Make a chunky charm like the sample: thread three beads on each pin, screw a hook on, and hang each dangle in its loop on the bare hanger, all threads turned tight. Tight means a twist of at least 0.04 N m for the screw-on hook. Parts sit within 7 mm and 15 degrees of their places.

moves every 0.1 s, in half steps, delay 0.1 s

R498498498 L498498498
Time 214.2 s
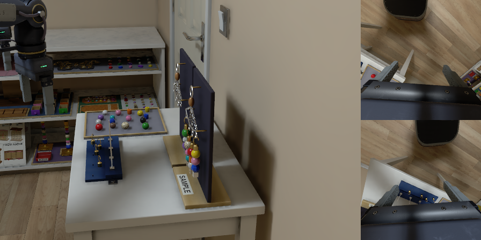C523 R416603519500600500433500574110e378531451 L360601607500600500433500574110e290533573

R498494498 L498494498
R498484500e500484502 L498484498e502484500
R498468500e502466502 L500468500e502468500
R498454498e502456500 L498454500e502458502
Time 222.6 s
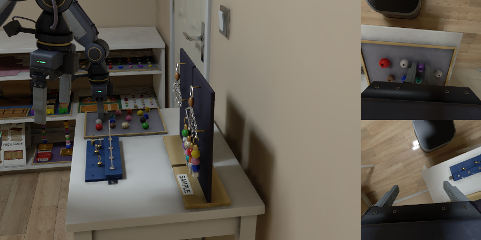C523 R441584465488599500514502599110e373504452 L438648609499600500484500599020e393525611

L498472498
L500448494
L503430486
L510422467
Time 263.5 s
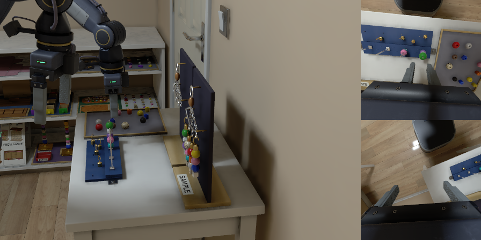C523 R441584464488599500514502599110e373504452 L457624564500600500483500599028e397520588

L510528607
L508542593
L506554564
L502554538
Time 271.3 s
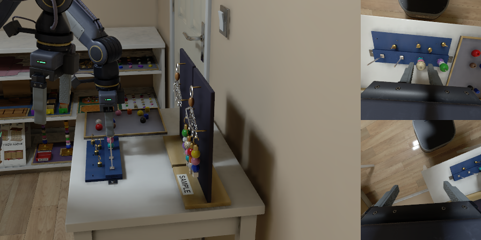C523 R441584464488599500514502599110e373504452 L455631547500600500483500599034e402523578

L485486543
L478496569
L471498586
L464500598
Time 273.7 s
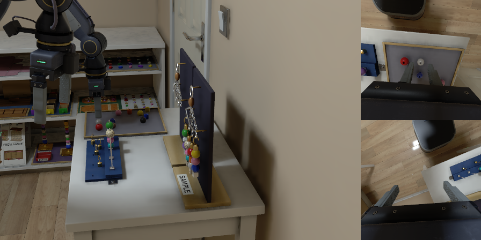C523 R441584465488599500514502599110e373504452 L437640600500600500483500599034e390519606

L498514500
L498524500
L498532500
L498528500
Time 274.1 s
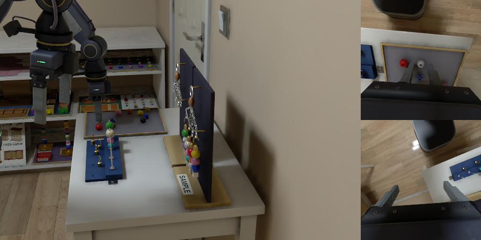C523 R441584465488599500514502599110e373504452 L437644599500600500483500599034e392521606

L498518500
L498508500
hold
hold
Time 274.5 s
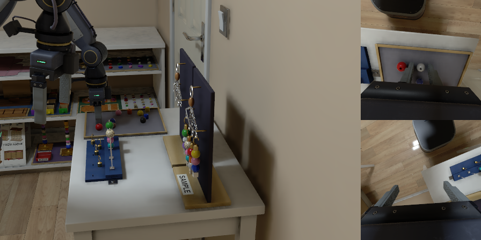C523 R441584465488599500514502599110e373504452 L437648599500600500483500599034e395523606

L498498500500502500481
hold
hold
hold
hold
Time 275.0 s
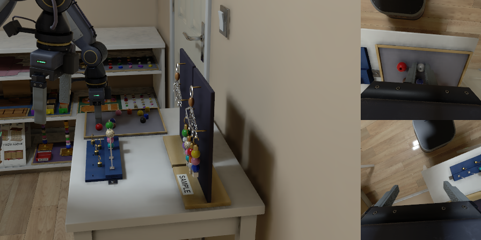C523 R441584465488599500514502599110e373504452 L437647599500600500484500599019e395523606

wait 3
L498488500
L498472498
L501448490
L503430480
L511428457500498500500
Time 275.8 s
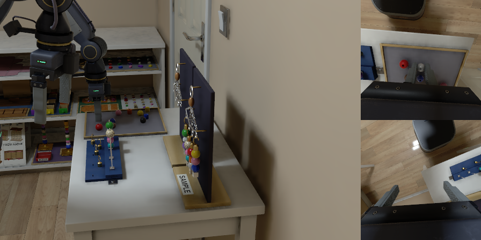C523 R441584465488599500514502599110e373504452 L438642599500600500484500599019e391520605

L520434431
L525452411e502490466
L528468401
L530482396
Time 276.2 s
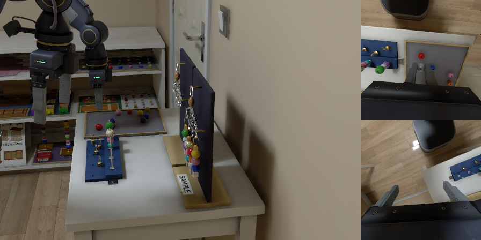C523 R441584464488599500514502599110e373504452 L441628586500600500483500599019e387515599

L530490394
L528496394
L530498394
L530498396
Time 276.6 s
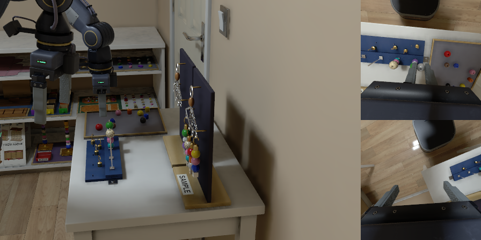C523 R441584464488599500514502599110e373504452 L448626563500600500483500599019e394517588

L528498398
L526500405
L523500419
L515498443
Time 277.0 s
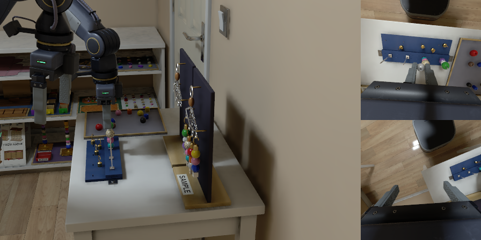C523 R441584464488599500514502599110e373504452 L455626541499600500483500599019e400522575

L508498464
L503498484
hold
hold
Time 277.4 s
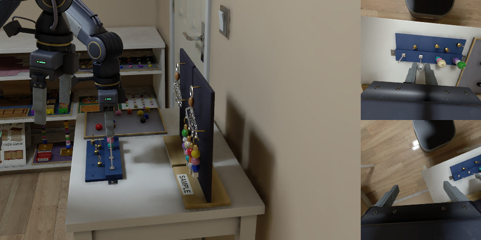C523 R441584464488599500514502599110e373504452 L457626532500600500483500599019e403525569

hold
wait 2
L498500504
hold
L498498504
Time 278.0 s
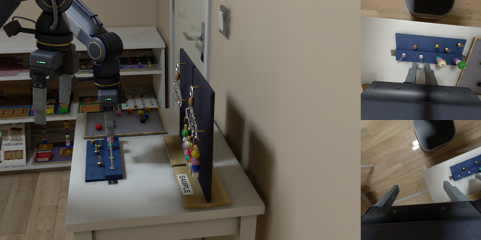C523 R441584464488599500514502599110e373504452 L457626532500600500483500599019e403525569

hold
hold
L498508502
L498516502
L498528502
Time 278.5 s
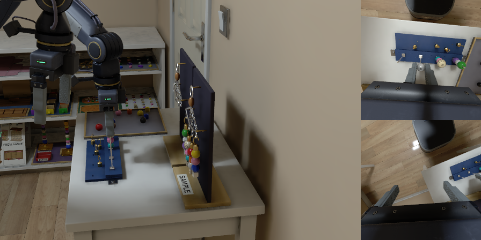C523 R441584464488599500514502599110e373504452 L457626532500600500483500599019e403525569

L500538502
L498554502
L498560500500500498500
L498550500
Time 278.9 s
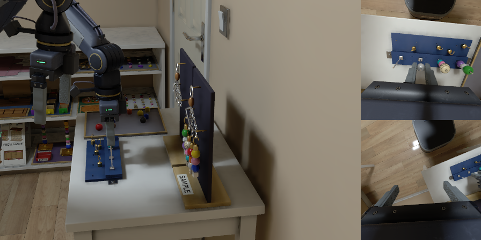C523 R441584464488599500514502599110e373504452 L457635532500600500483500599019e406529568

L498530502
L498514502
hold
hold
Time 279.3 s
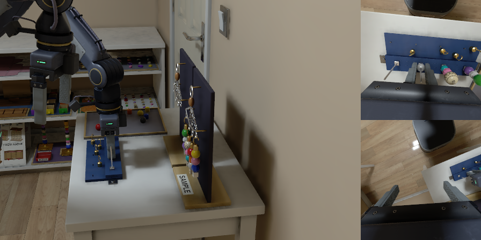C523 R441584464488599500514502599110e373504452 L457643532500600500483500599019e409532566

hold
L498498502500500500510
hold
hold
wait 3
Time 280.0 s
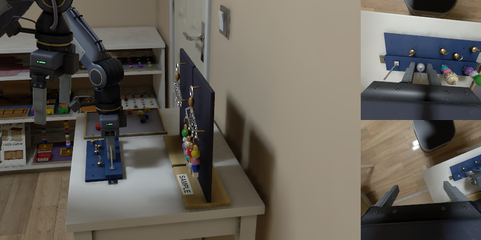C523 R441584464488599500514502599110e373504452 L457643532500600500483500599029e409532566

L498496500
L498488500
L498474502
L498452502
L498436502
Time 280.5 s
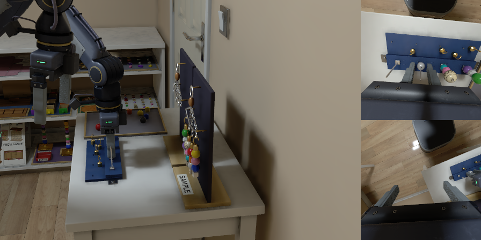C523 R441584464488599500514502599110e373504452 L457640532500600500483500599029e408531566

L498436502
L498448506
L499470524
L501486546
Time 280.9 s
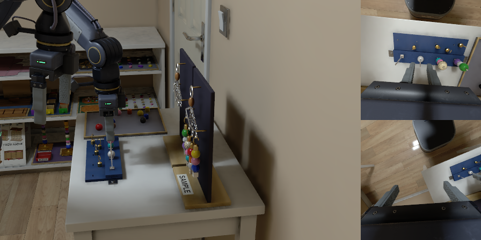C523 R441584464488599500514502599110e373504452 L457628533500600500483500599029e403525569

L502496574
L500498592
L500500604
L502500608
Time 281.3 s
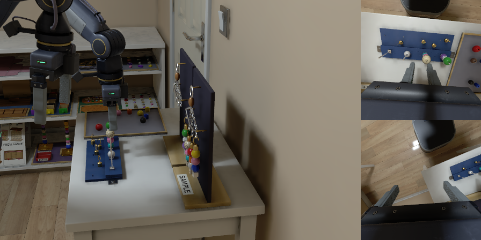C523 R441584464488599500514502599110e373504452 L458627547500600500483500599029e401523577

L501500610
L501500610
L502502608
L502502606e490508560
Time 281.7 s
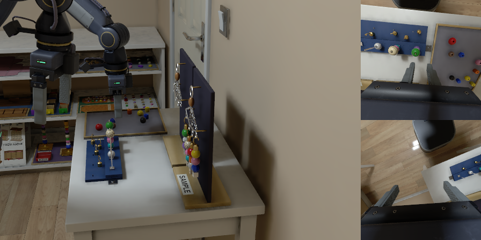C523 R441584464488599500514502599110e373504452 L459627570500600500483500599029e399521590

L502504608500500500500
L502506608
L502508608
L502512608
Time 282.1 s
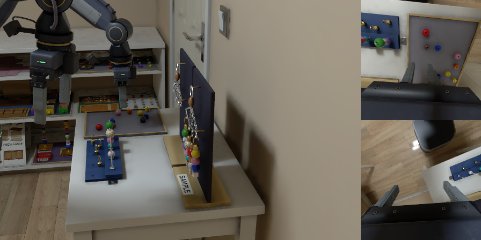C523 R441584465488599500514502599110e373504452 L459628592500600500483500599029e396523602

L502518604
L502524598
L501532584
L500540564
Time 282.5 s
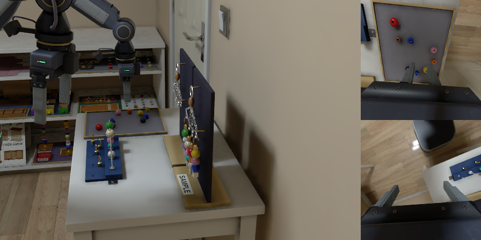C523 R441584465488599500514502599110e373504452 L460632615500600500483500599029e396527611

L498536534
L497526512
L498512500
L498504498
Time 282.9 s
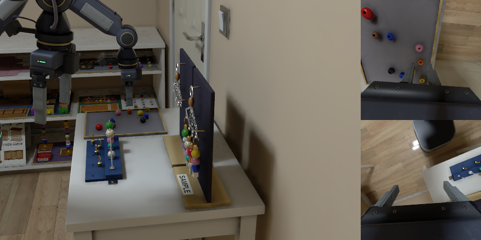C523 R441584465488599500514502599110e373504452 L460639624500600500483500599029e398533616

hold
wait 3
L498498498
L500498496
hold
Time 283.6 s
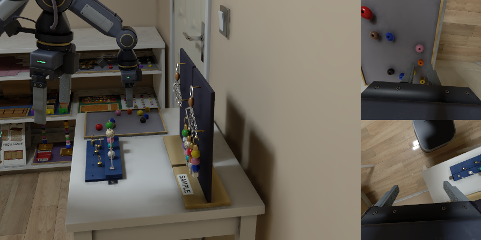C523 R441584465488599500514502599110e373504452 L460640624500600500483500599029e399533615

hold
hold
L496504502
L496512502
L496524502
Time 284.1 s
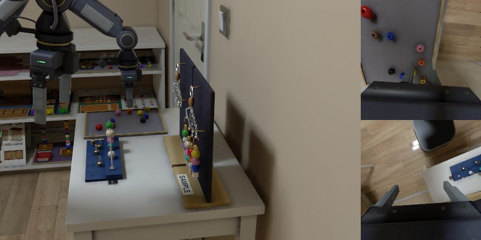C523 R441584465488599500514502599110e373504452 L460640624500600500483500599029e399533615

L498532500
L498528500
L498518500
L498508500
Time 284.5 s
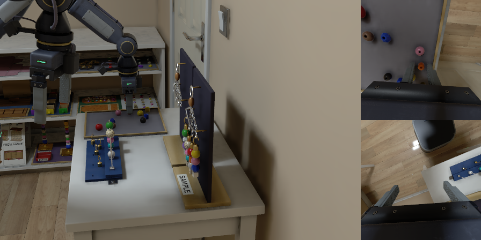C523 R441584465488599500514502599110e373504452 L460646624500600500483500599029e401536616

hold
hold
L498498500500500500482
hold
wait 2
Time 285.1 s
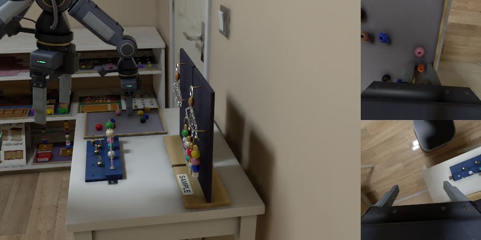C523 R441584465488599500514502599110e373504452 L460648624500600500483500599029e402537616

hold
hold
hold
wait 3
L498488500
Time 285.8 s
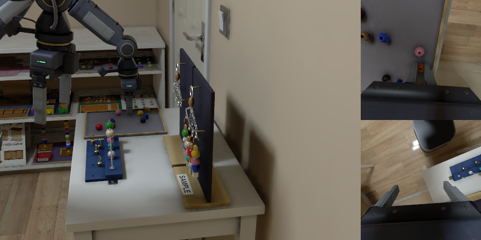C523 R441584465488599500514502599110e373504452 L460648624500600500483500599015e402537616

L498474498
L499454490
L497440476
L497438448
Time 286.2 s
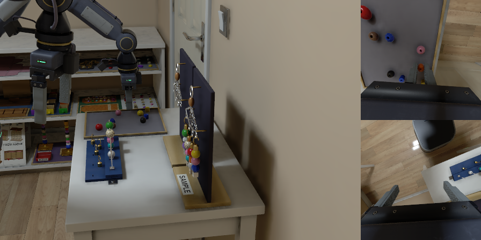C523 R441584465488599500514502599110e373504452 L460641622500600500483500599015e400534615

L497446422
L496458406
L494466397
L494476395
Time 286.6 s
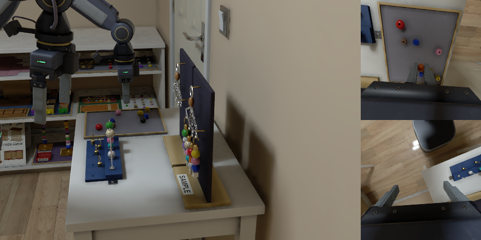C523 R441584465488599500514502599110e373504452 L459630605500600500483500599015e396526608

L496482398
L496486394
L494490393
L494492391
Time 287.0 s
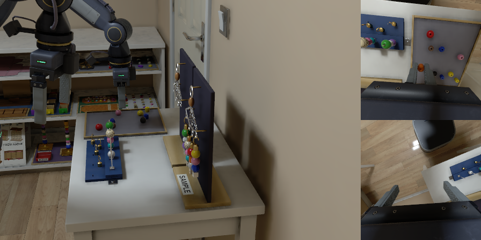C523 R441584465488599500514502599110e373504452 L459627583500600500483500599015e397522598

L494494393
L496496394
L494498395
L494498395
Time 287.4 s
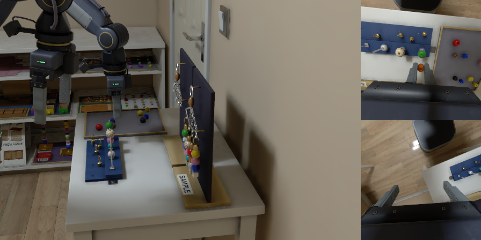C523 R441584464488599500514502599110e373504452 L458626560500600500483500599015e399521586

L496498398
L496498408
L495500422
L495500446e510512475
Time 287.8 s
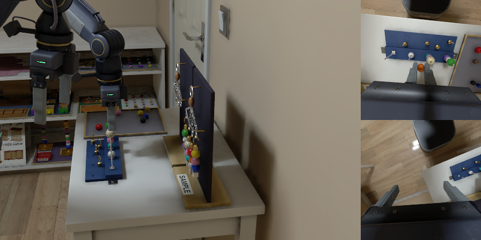C523 R441584464488599500514502599110e373504452 L457626539500600500483500599015e401523573

L498498466
L499498486498500500500
hold
hold
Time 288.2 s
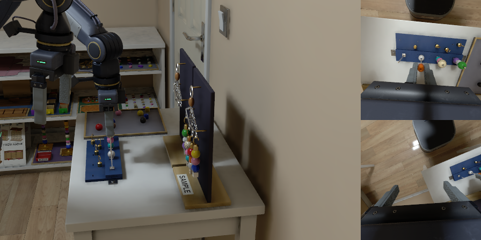C523 R441584464488599500514502599110e373504452 L457626532500600500483500599015e403525569

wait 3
L498498504
hold
L498498504
hold
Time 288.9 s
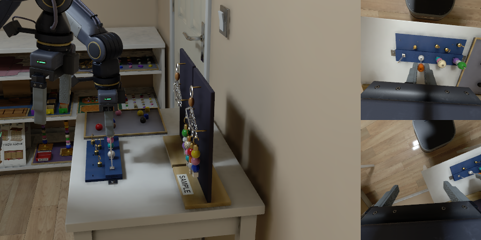C523 R441584464488599500514502599110e373504452 L457626532500600500483500599015e403525570

hold
hold
L498506500
L498512500
L500520502
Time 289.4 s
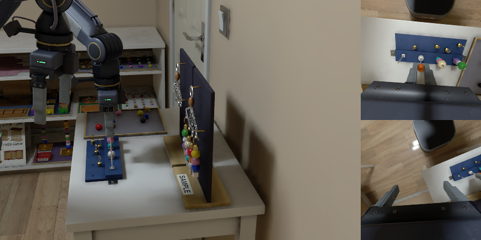C523 R441584464488599500514502599110e373504452 L457627532500600500483500599015e403525570

L500526502
L498538502
L496544502
L498536502
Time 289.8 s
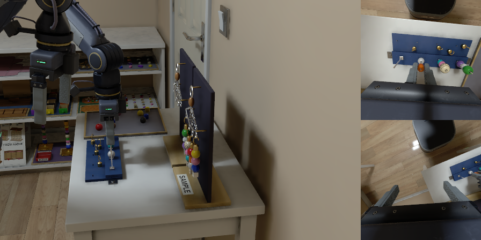C523 R441584464488599500514502599110e373504452 L457634532500600500483500599015e405528568

L498524502
L498510502
hold
hold
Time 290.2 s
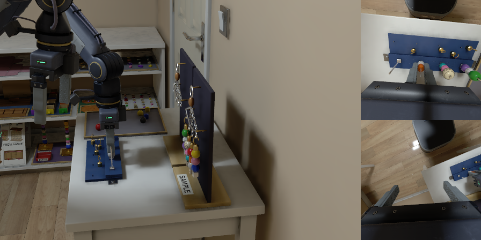C523 R441584464488599500514502599110e373504452 L457639532500600500483500599015e407530567

hold
L498498502500500500510
hold
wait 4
L500494500
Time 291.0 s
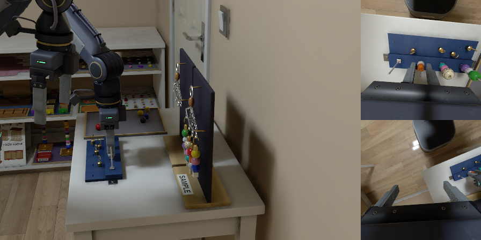C523 R441584464488599500514502599110e373504452 L457639532500600500483500599025e407530567

L498484500
L498464502
L498442504
L495432512
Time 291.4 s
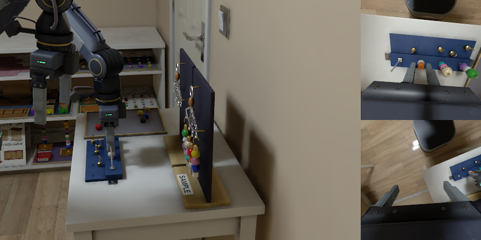C523 R441584464488599500514502599110e373504452 L457635532500600500483500599025e406529568

L491434523
L483450543500500500511
L478474565
L473490585
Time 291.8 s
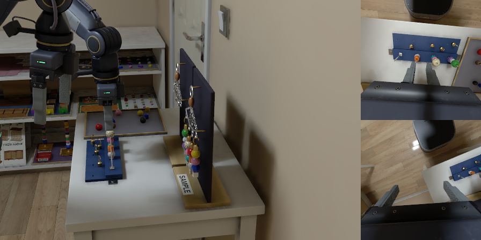C523 R441584464488599500514502599110e373504452 L456622537500600499483501599025e400522573

L468498594
L466504600
L466508600
L466512596
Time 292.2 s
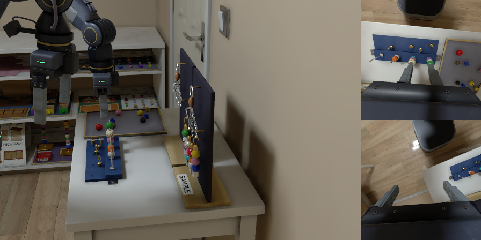C523 R441584464488599500514502599110e373504452 L450622556500600499483501599036e393516585

L468518596
L468526594
L469538590
L473550575
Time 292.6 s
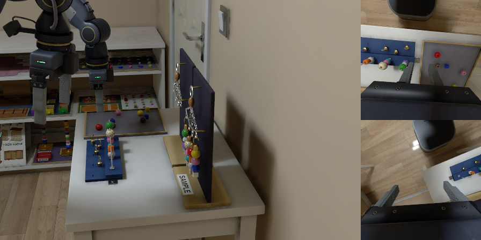C523 R441584464488599500514502599110e373504452 L443626576500600499483501599036e388514595

L483558551
L490552527
L493538512
L496520504
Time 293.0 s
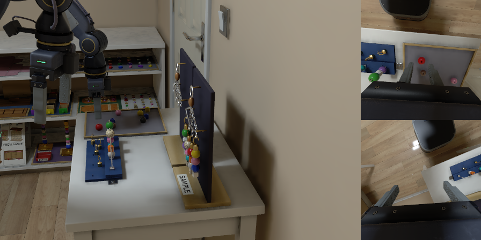C523 R441584465488599500514502599110e373504452 L439637588500600499483501599036e391518600

L498506500
L498500500
hold
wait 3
L500498498
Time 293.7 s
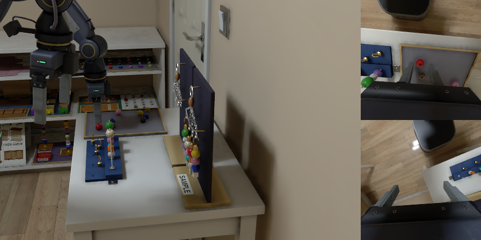C523 R441584465488599500514502599110e373504452 L439640589500600500483500599036e393519600

hold
hold
L498500500
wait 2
L498506500
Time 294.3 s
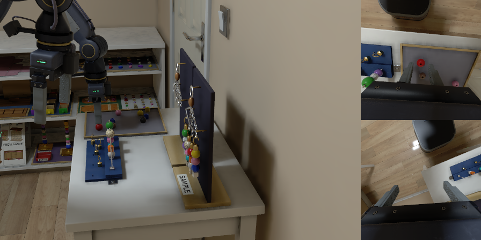C523 R441584465488599500514502599110e373504452 L439640588500600500483500599036e393519600

L498514500
L498524500
L500530500
L500528500
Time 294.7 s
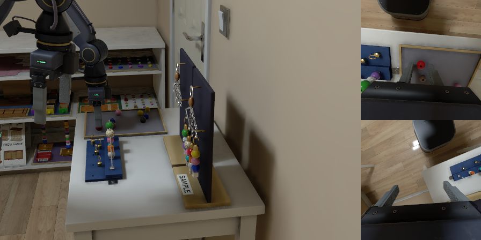C523 R441584464488599500514502599110e373504452 L439644588500600500483500599036e395521600

L500518500
L498508502
hold
hold
